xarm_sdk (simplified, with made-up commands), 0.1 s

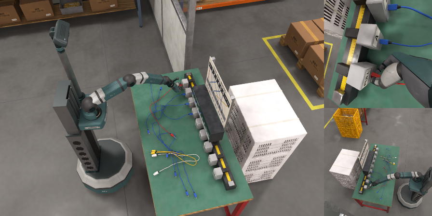R 779 374 39, 53 75 -40, 16 -56 -81, 6, tips 16 33 124, 15 63 126, 6 45 62. Base. Camera 541 -1259 1874, 2 60 -80, 100 -7 -2
arm.set_servo_cartesian([778.8, 373.7, 38.8, -116.4, -24.6, -23.7])
arm.set_gripper_position(49)
arm.move_thumb(15.7, 33.3, 124.2)
arm.move_index(15.3, 62.6, 125.8)
arm.move_middle(5.9, 45.1, 62.1)
base.move(0.0, 0.0, 0.0)

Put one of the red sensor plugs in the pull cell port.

arm.set_servo_cartesian([776.0, 370.6, 41.2, -116.5, -24.5, -23.7])
arm.set_gripper_position(145)
arm.move_thumb(15.9, 25.5, 124.2)
arm.move_index(15.3, 68.4, 125.3)
arm.move_middle(5.9, 44.1, 68.3)
